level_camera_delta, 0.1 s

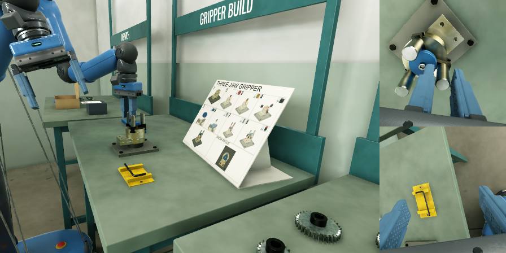R -284 66 511, 39 91 -15, -86 30 -42, 94. L -224 175 860, 0 100 1, -91 0 41, 25. Base. Camera 305, 1 24 97, 100 -3 0

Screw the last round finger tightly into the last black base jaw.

R500500500 L500499501499446500500 B500500500
